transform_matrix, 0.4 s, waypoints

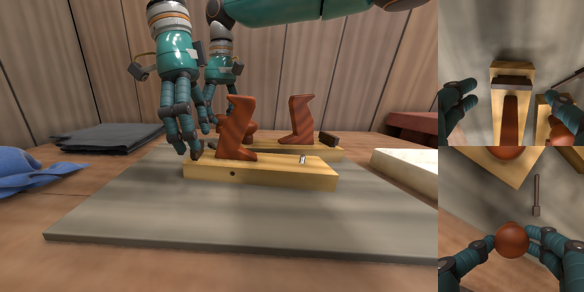R 612 -54 86, 0 0 -100, -47 88 0, 33, tips 0 -26 145, 12 24 146, -12 24 146. L 449 5 84, -5 -19 -98, 97 -26 0, 84, tips 0 51 146, 12 -50 147, -12 -50 146. Base. Head -5 20. Camera 189 -9 155, 94 -9 -34, -10 -100 0
right matrix: -0.884 -0.467 0.001 0.612 -0.467 0.884 0.004 -0.054 -0.002 0.003 -1.000 0.086; gripper: 0.033; thumb: 0.000 -0.026 0.145; index: 0.012 0.024 0.146; middle: -0.012 0.024 0.146
left matrix: 0.256 0.965 -0.054 0.449 0.946 -0.261 -0.193 0.005 -0.201 -0.002 -0.980 0.084; gripper: 0.084; thumb: 0.000 0.051 0.146; index: 0.012 -0.050 0.147; middle: -0.012 -0.050 0.146
base: 0.000 0.000 0.000
head: -0.095 0.347

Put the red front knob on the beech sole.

right matrix: -0.884 -0.467 0.001 0.613 -0.467 0.884 0.004 -0.054 -0.002 0.003 -1.000 0.085; gripper: 0.019; thumb: 0.000 0.000 0.134; index: 0.012 0.004 0.139; middle: -0.012 0.003 0.139
left matrix: 0.255 0.965 -0.055 0.447 0.944 -0.261 -0.203 -0.006 -0.211 0.000 -0.978 0.036; index: 0.012 -0.051 0.147
